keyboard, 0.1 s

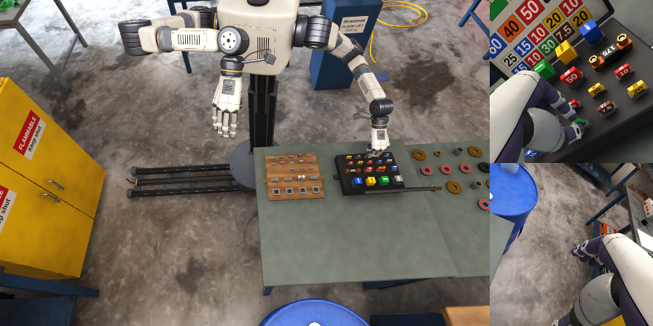R -54 639 525, 0 100 0, -21 0 -98, 96, tips 15 -12 123, 21 106 124, 4 106 125, -13 107 122, -28 104 102. L 533 1069 657, 0 100 -7, -4 7 100, 0, tips 16 -40 124, 16 -55 126, 7 -45 62, -10 -43 56, -22 -42 51. Base. Camera 2019, -3 86 50, 100 4 0

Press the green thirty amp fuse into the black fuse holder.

-
